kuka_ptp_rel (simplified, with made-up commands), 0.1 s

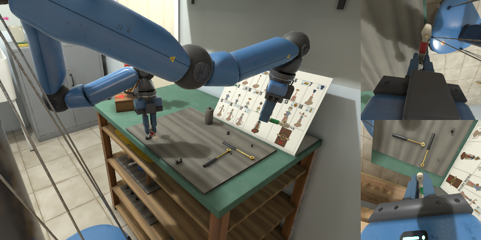R joints -7 54 47 9 -108 50, 675 -108 182, -15 12 -98, 65 76 0, 16. L joints -14 -9 123 7 -111 -72, 356 122 73, 0 -12 -99, -100 -3 0, 16. Torso joints 673. Base. Camera 190 -667 520, 30 84 -45, 94 -34 0

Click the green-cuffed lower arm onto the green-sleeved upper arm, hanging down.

R: PTP_REL {A1 -0.11, A2 -0.11, A3 0.31, A4 -0.04, A5 -0.16, A6 0.12}
R: GRIP(0.3)
L: PTP_REL {A1 0.17, A2 -0.12, A3 0.11, A4 0.06, A5 0.03, A6 -0.15}
L: GRIP(0.3)
SET_base({forward -2.2, left 4.8, turn_left 0.00})
